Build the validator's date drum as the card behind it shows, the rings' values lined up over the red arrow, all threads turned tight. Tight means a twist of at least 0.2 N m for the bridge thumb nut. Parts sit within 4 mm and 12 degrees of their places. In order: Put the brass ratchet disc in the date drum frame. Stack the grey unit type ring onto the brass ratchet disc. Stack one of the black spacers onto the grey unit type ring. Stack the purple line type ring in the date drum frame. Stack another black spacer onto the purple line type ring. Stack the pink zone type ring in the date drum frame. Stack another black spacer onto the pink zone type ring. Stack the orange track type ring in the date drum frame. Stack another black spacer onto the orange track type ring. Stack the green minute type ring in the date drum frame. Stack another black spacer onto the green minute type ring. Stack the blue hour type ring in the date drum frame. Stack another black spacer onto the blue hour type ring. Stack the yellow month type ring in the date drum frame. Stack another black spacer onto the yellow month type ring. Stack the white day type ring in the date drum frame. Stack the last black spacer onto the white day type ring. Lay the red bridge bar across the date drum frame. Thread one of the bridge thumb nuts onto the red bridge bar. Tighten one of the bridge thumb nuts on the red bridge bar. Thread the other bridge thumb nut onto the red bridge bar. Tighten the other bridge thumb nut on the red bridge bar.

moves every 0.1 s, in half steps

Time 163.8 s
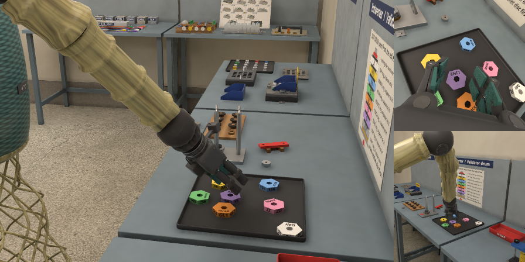C521 R519634508555574538557500418059e419506436

R504506504
R508512506
R510518504
R508522504500502500500
R502522502
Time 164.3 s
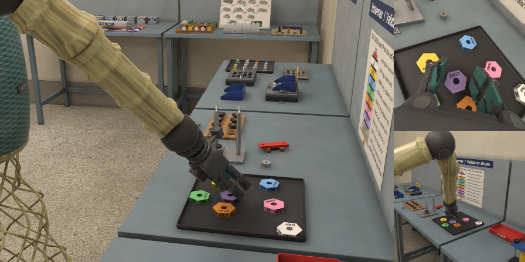C521 R521639508555574538557500418059e421510436

R500518502
R500512500
R500506500
hold
hold
R500500502500500500481
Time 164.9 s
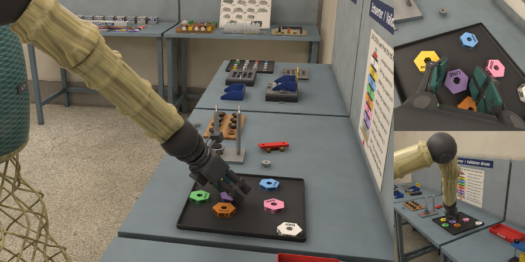C521 R521641508555574538556500417059e422514434

hold
hold
hold
hold
hold
R500488500500500500490
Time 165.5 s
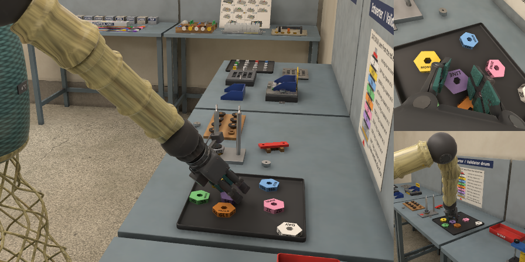C521 R521641508555574538556500417047e422514434

R500476502
R498452510500508500500
R498432524500518500500
R497420544500534500500
R495418560500548500500e500466524
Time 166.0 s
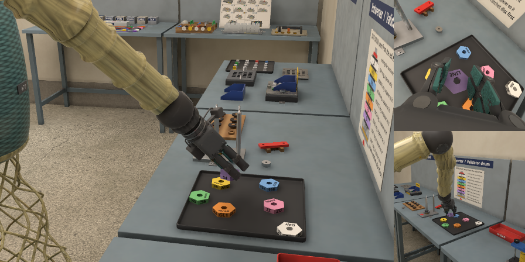C521 R521625515562574527540500408047e419505437

R495424572500554500500
R496430580500554500500
R494434588500552500500
R494438594498550500500
R492444600498550500500
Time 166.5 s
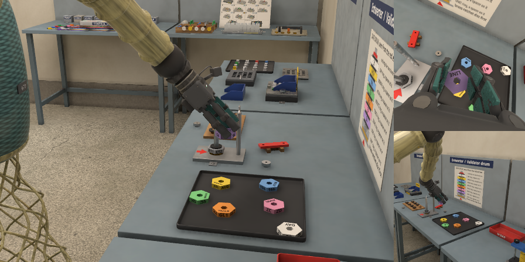C521 R519606537567574494492500400047e427494456

R492450604500550500500
R492456604500550500500
R490462604500548500500
R488472602500546500500
R486482596500544500500e531500627
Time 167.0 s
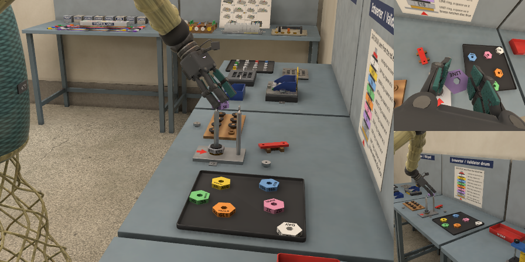C521 R516596565557574466449500414047e437485494

R488492578500536500500e526510599
R491500554500526500500e517510574
R495502530500514500500e509506542
R496500514500506500500e504504518
hold
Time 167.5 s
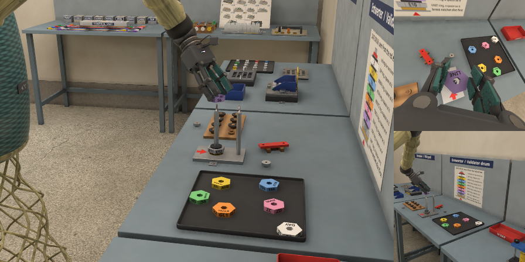C521 R514596576550574456434500425047e441487512

R500500500
hold
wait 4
R500500498
hold
hold
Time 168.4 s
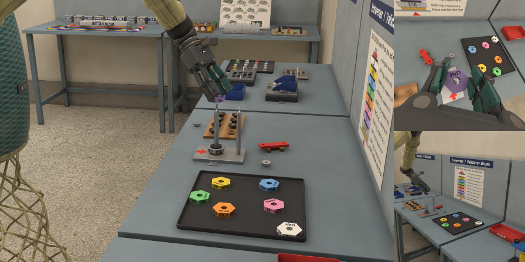C521 R514596575550574456435500424047e441487511

hold
R500506500
R500512500
R500522500
R500530500500502500500
R500532500e512518506
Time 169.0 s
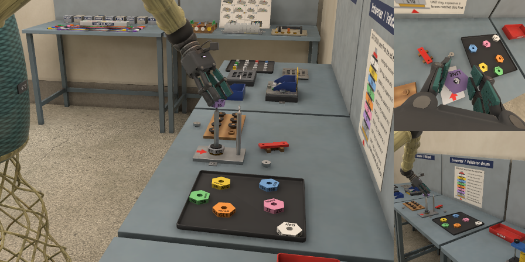C521 R514601575550574456434500425047e443489513

R500530500e512518502
R500532500e512518504
R500538500e514520508
R500552500500500498500e518528512
R500562500e520534514
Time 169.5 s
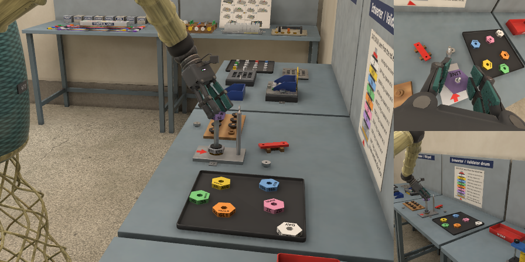C521 R514611575550574456434500425047e447495515

R500570500e522538516
R500570500e524540518
R500568500e522540516
R500562500e520538514
R500544500
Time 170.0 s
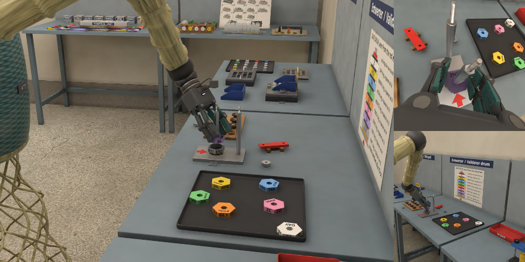C521 R514630575550574455434500425047e453506519

R500522500500500500512
R500508500
hold
hold
hold
hold
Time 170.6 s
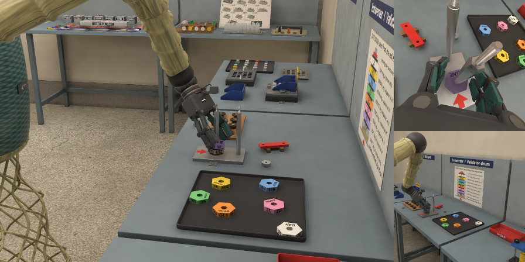C521 R515633575550574455434500425059e454507520

R494496506
R486492512
R471482529
R461476547500502500495e493486528
R465482573500510500500e499504552
